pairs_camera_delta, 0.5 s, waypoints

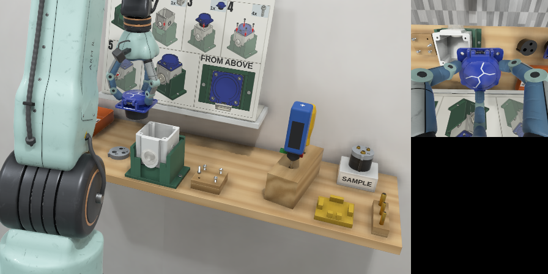R -156 -100 1051, -6 89 45, -67 -37 64, 64, tips 0 -40 146, 36 21 146, -33 20 146. Base. Camera 591, 6 -89 -46

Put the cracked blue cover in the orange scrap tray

position x=-163 y=-9 z=+95 rotation rx=+0.3 ry=+0.4 rz=+0.4 grip=-15 thumb thumb_x=+0 thumb_y=+25 thumb_z=-8 index index_x=-31 index_y=-20 index_z=-13 middle middle_x=+28 middle_y=-17 middle_z=-12 | base forward=+0 left=+0 turn_left=+0.0
